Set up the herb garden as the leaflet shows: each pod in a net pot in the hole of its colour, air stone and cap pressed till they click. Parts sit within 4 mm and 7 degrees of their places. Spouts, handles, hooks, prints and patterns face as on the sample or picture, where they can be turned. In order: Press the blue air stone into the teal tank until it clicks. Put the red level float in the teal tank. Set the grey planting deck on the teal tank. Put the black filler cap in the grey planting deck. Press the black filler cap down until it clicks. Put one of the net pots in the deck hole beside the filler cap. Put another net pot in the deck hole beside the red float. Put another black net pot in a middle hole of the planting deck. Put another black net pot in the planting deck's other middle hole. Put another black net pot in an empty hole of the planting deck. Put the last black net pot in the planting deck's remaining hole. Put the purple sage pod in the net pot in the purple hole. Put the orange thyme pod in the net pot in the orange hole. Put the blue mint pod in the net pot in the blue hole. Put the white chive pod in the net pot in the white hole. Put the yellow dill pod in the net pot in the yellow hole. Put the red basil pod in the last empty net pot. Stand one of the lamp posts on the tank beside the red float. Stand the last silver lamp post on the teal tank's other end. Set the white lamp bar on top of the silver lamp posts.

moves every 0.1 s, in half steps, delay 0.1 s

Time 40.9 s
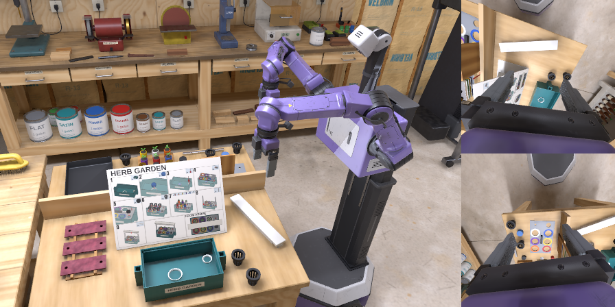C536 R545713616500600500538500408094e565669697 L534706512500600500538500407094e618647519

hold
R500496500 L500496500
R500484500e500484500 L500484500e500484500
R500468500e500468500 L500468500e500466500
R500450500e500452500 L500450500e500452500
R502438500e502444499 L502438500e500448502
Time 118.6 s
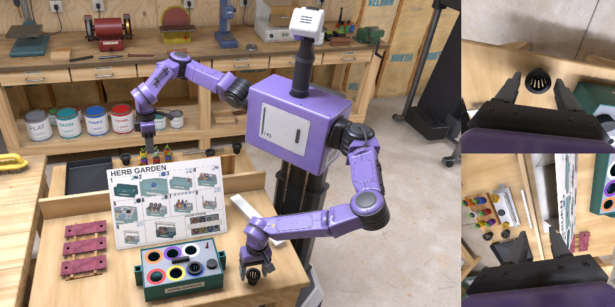C536 R431713544501600500527500404044e450664625 L529780456500600500403500474068e603686443

L500500500500500500478
hold
hold
hold
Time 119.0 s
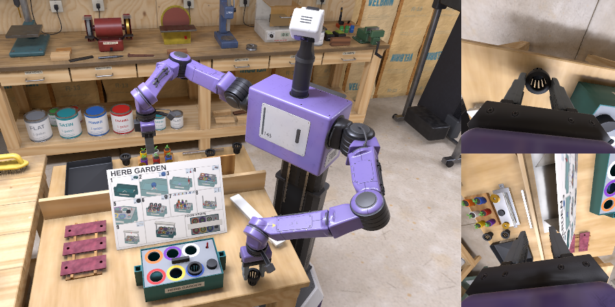C536 R431713544501600500527500404044e450664625 L529780456500600500403500474049e603686443

L500486500
L500464500
L490440502
L473422508e495466498
L451414516
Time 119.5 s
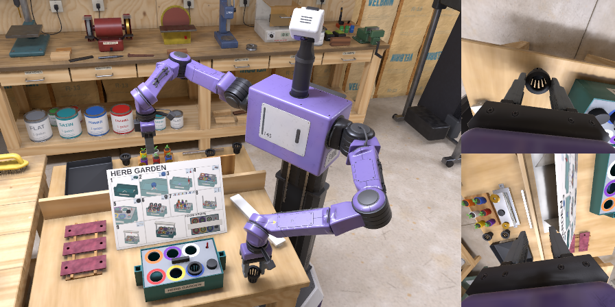C536 R431713543501600500527500404044e450664625 L529774456500600500403500474049e603682443

L426416525
L410422529
L401428532e418470520
Re500500500 L397434534e412478526
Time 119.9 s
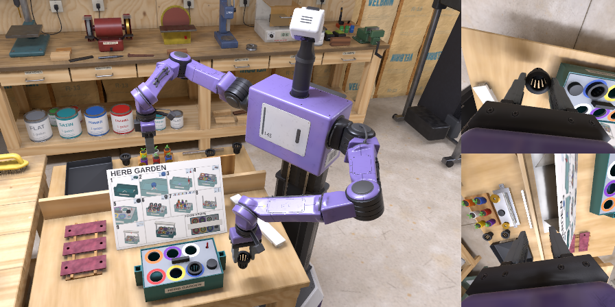C536 R431713544501600500527500404044e450664625 L518760460500600500403500474049e595676444

L394444535e410484533
L387456535e401492543
L384474539e396506553
L382488539501500502500
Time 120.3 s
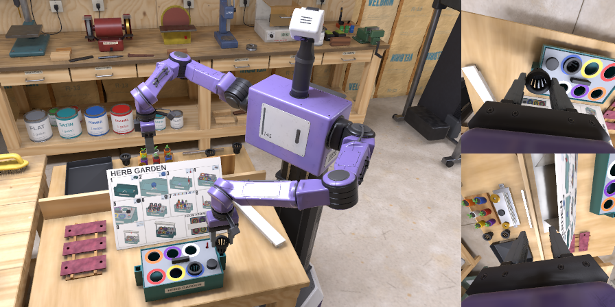C536 R431713544501600500527500404044e450664625 L501750465501600500403501474049e578673450

L383502537
L405516531
L439528518
L471532509
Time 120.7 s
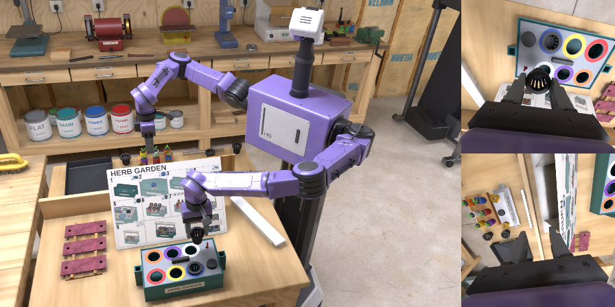C536 R430713544501600500527500404044e450664625 L481748472501600501403501474049e560676462

L491524499
L499512498
hold
L500502500
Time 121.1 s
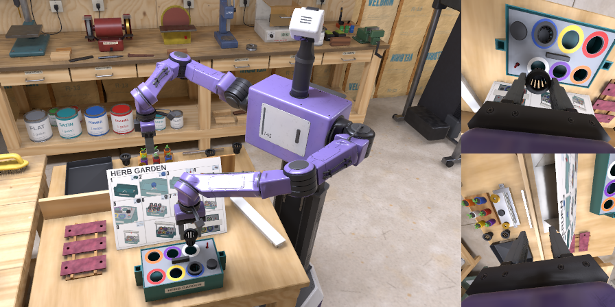C536 R431713544501600500527500404044e450664625 L475752473500600500403500474049e556678466

hold
hold
hold
L500518500
